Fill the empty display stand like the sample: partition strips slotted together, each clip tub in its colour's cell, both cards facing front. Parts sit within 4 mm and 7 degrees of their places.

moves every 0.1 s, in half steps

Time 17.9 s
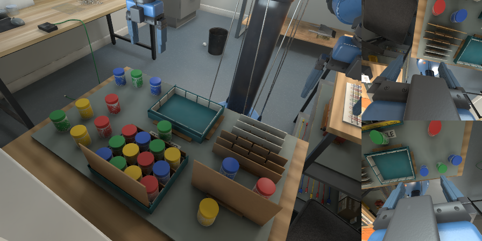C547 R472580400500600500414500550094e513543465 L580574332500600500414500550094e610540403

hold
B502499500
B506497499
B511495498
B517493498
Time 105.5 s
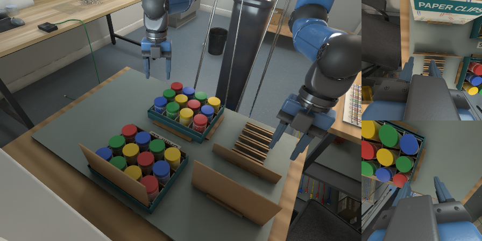C547 R475610402500599486400500505063e506559485 L559602319485597483426501567034e591557405

R388500503490548502500 L481520510508568491479
R387500504492548503500 L481520510507568492500
R387502505492548503500 L482520511505568491500
R386500506490548505500 L482520511504568490500
R387500507492548506500 L484520510502568489500
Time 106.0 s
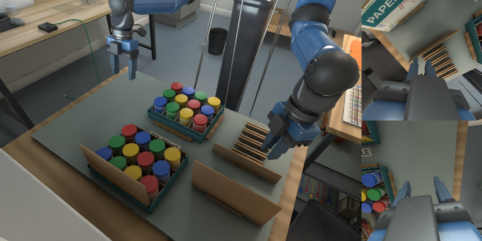C547 R447610403491597480411501545063e502559478 L555607321487599497476500597021e588555399

R391500506493546508500 L484520510501568487500
R400500505493542508500 L482518508499568489500
R424500505495532506500 L483518507498566490500
R449500503496522505500 L485520505497562492500
R475498502497512503500 L489520504497550492500
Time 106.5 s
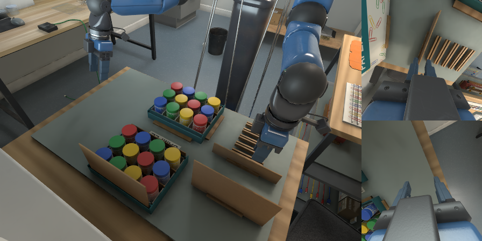C547 R423611404479596479431501573063e494558471 L550614323498600501543500590021e584554396

R492498501 L493518505497534495500
L496512502497518497500
hold
hold
hold
L489512509
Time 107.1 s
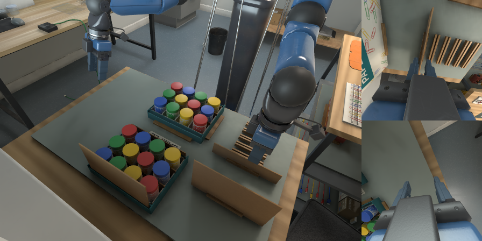C547 R422611404479595479432501573063e494558471 L549616323500600500553500585021e583554396

L480526517
L481534515
L489532506502500501480
L496518502
hold
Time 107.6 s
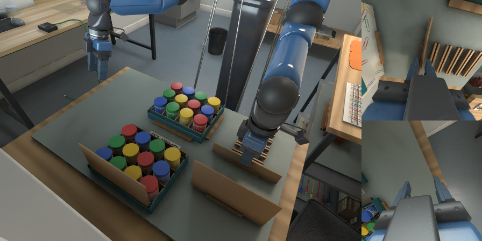C547 R422611404479595479432501573063e494558471 L545623326500600500553500585021e582554396

hold
L502500501
hold
L500498500
L500482500
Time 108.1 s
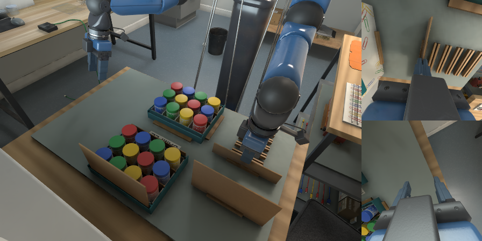C547 R422611405479595479432501573063e494558471 L545623326499600500553500585002e582554396

L499462504
L494442519
L484428536
L476424561
L468430581
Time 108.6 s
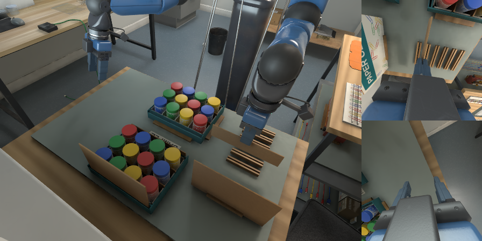C547 R422611404479595479432501573063e494558471 L543609332499600500553501585002e583556402

L461454599
L456482608
L455496612
L455500615
L455502615
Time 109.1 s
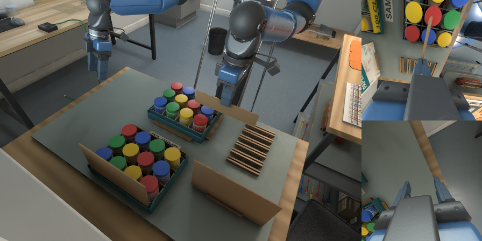C547 R422611404479595479432501573063e494558471 L530601363500600499553501585002e588559416

L454502614502498501500
L454500614
L455504612
L461522596
L471540576
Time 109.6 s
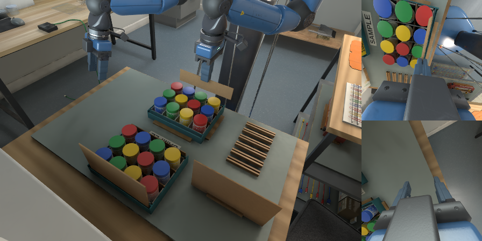C547 R422610404479595479432501573063e494558471 L519602390500600499552501585002e591559422

L483546544
L494544516
L499528502
L500510500500500500500
hold
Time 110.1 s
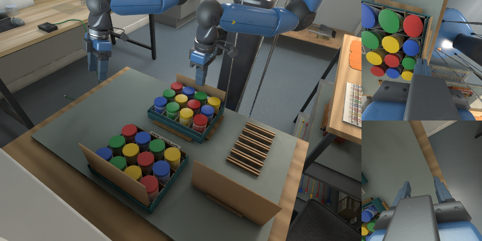C547 R422610404479595479432501573063e494558471 L516612397500600500552500585002e592559423

hold
L500516500
L498530499499500502500
L500528497
L498520496
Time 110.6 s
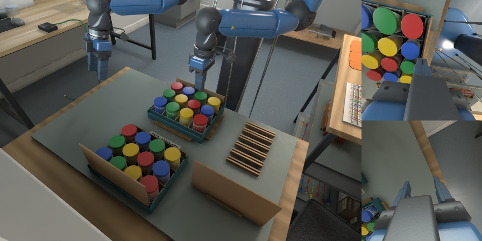C547 R422611404479595479432501573063e494558471 L516617397499600500552501585002e592559423

L500522497
L500524500
L500516500
hold
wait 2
L500506500
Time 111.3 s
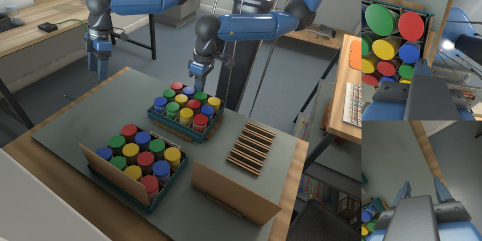C547 R422611404479595479432501573063e494558471 L516621397499600500552501585002e592559423

L502512501498500499510
L502510501498500499507
L500504500500500500500
L500502500
L500494500
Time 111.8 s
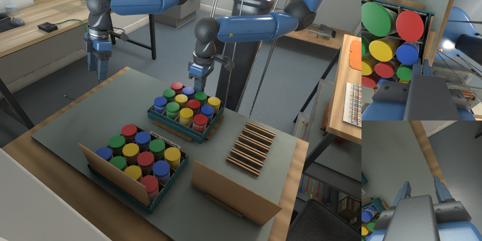C547 R422610404479595479432501573063e494558471 L516623397499600499552501585008e592559423

L500470500
L502448494500500500505
L506446463
L509456426500500500513
L510468397
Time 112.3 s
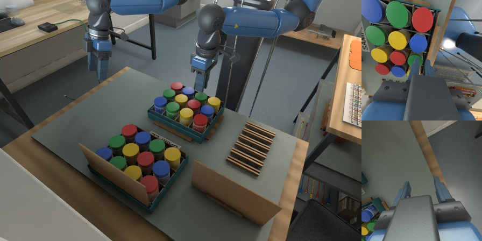C547 R422610405479595479432501573063e494558471 L517612389499600499552501585021e590559422

L512476380501500498507
L514478372
L514478372
L516478373
L515478374
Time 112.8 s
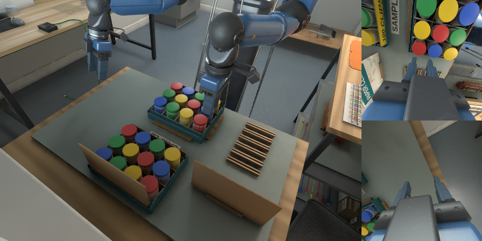C547 R422611404479595479432501573063e494558471 L521605355499600500552500585028e579556409

L515478374
L516478373498500499503
L514478372
L513478373
L513478376
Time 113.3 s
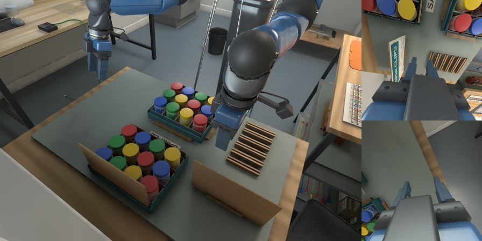C547 R422611404479595479432501573063e494558471 L525599320500600501552500585031e570547386

L514480384
L511488409
L506498439
L501500469
hold
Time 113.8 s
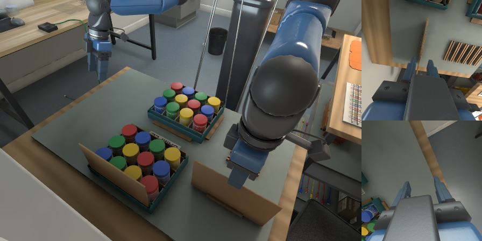C547 R422611404479595479432501573063e494558471 L528597298500600500552500585031e566534368

hold
hold
L500500500500502500500
hold
L502510501
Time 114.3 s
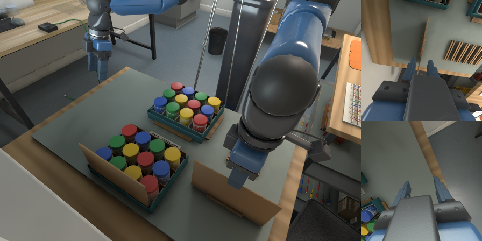C547 R422611404479595479432501573063e494558471 L528597298500600500553500585031e566533368

L502528504
L500540506
L499540502
L500528500500500500469
L500512500
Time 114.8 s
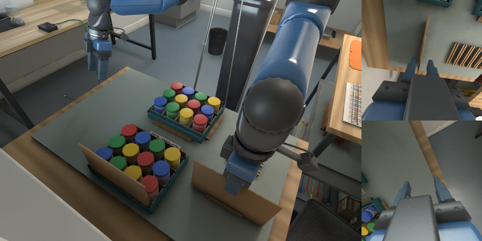C547 R422610404479595479432501573063e494558471 L528606299500600500553500585031e566533368

hold
hold
hold
hold
L500490500
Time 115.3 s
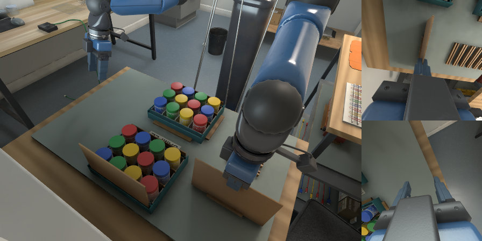C547 R422611404479595479432501573063e494558471 L528606299500600500553500585002e566533368

L500474500
L495450509
L486424528
L474416551
L460424576
